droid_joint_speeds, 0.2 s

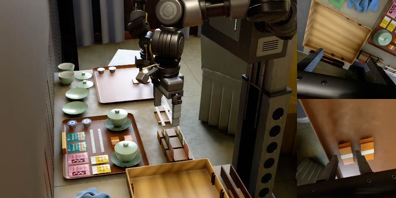R joints 74 64 -122 125 -62 -33 69, 284 -428 34, -3 -13 -99, 98 -20 0, 42. L joints 124 38 -131 88 -73 27 134, 564 386 345, 0 0 -100, 0 -100 0, 110. Torso joints 805. Base. Camera 1005 1289 949, -34 -80 -49, -92 39 0

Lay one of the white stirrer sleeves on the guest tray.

[0.23, -0.56, 0.12, 0.41, -0.56, 0.16, 1.09, 0.61, -0.02, -0.02, -0.01, -0.05, 0.01, 0.01, -0.03, 0.00, -0.001, 0.000, 0.000, 0.00]
